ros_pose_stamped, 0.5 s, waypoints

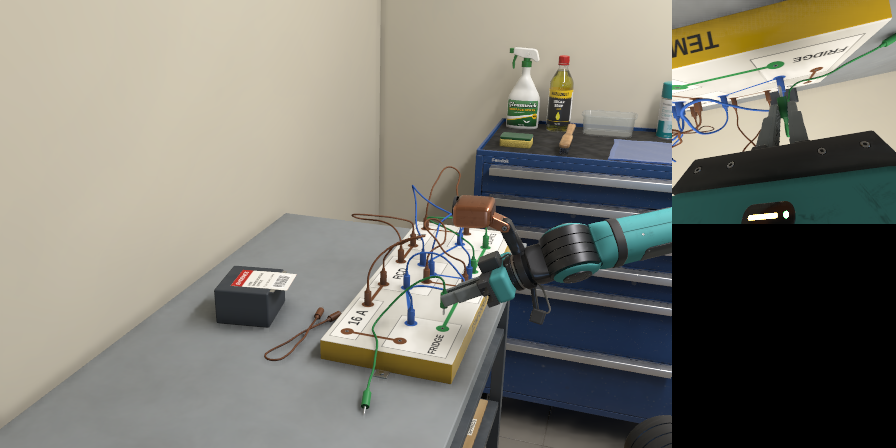R 481 -68 106, 82 -30 -48, 34 94 0, 12. Base. Camera 721 1123 703, -3 -93 -35, -100 4 -1
pose: {position: {x: 0.4812, y: -0.0685, z: 0.1061}, orientation: {x: 0.148, y: 0.849, z: -0.088, w: 0.500}}
gripper: {position: 0.0125}
base: {forward: 0.0000, left: 0.0000, turn_left: 0.000}

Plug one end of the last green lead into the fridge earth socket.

pose: {position: {x: 0.4819, y: -0.0693, z: 0.0774}, orientation: {x: 0.149, y: 0.848, z: -0.088, w: 0.500}}
gripper: {position: 0.0001}
base: {forward: 0.0002, left: -0.0003, turn_left: 0.000}
